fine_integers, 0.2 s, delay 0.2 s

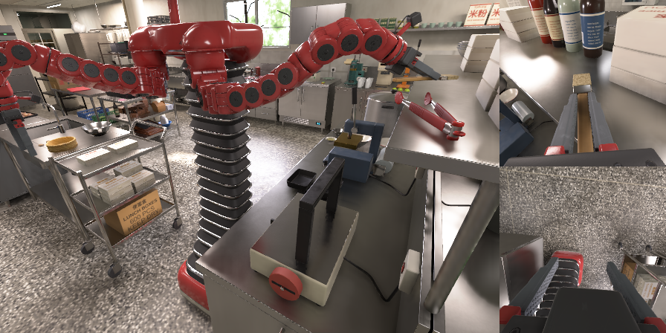R 654 -168 438, 0 0 -100, 0 -100 0, 80. L -32 890 634, -60 67 -44, 74 67 0, 17. Camera 856 872 747, -73 -50 -47, -56 83 -3
65442,-16762,43766,31397,5,-28,8000,-3168,89007,63435,-8369,-18870,-5239,1687

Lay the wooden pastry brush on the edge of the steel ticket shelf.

65447,-16806,43751,31408,-3,-16,8000,-3084,90008,60490,-8382,-18866,-5242,127
